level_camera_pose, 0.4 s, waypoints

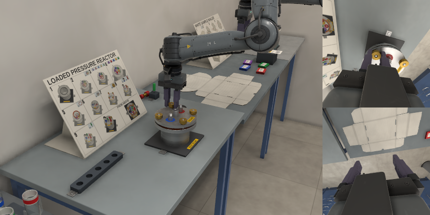R 403 411 1703, 0 100 0, 46 0 89, 94. L 46 564 1219, 0 100 0, 91 0 -41, 26. Base. Camera 1510, 0 43 90, 100 -1 0
R601603676500600500546500589094 L511641555500600500591500459026 B500500500

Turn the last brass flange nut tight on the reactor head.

L511641555500600500521500402000
